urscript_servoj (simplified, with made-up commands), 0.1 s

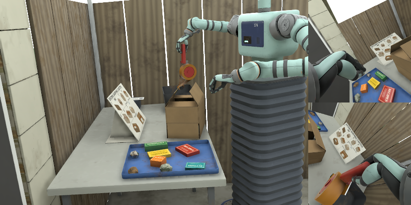R joints -59 66 64 123 109 -75 29, 225 -531 437, -1 4 -100, 99 -14 -1, 17, tips 12 23 105, 16 52 105, 3 53 105. L joints 13 66 -33 122 57 -22 34, 412 181 323, 24 -52 -82, -80 38 -47, 0, tips 10 -36 102, 18 -40 105, 3 -43 106. Torso joints 435. Base. Camera 1138 1434 660, -32 -91 -25, -94 34 -8
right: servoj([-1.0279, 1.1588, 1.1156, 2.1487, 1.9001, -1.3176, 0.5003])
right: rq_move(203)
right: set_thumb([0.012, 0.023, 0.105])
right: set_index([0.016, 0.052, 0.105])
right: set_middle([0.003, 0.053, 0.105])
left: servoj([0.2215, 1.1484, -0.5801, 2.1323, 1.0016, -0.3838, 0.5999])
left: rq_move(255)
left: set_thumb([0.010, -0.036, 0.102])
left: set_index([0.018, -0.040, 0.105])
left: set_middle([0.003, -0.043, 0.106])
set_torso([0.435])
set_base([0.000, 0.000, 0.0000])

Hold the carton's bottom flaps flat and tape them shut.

right: servoj([-1.0298, 1.1605, 1.1195, 2.1438, 1.9073, -1.3215, 0.4976])
right: rq_move(250)
right: set_thumb([0.015, 0.049, 0.095])
right: set_index([0.017, 0.035, 0.098])
right: set_middle([0.004, 0.048, 0.104])
left: servoj([0.2188, 1.1449, -0.5761, 2.1361, 0.9971, -0.3904, 0.6048])
left: set_thumb([0.011, -0.037, 0.102])
left: set_index([0.018, -0.039, 0.104])
left: set_middle([0.003, -0.040, 0.104])
set_base([0.023, 0.032, -0.0944])
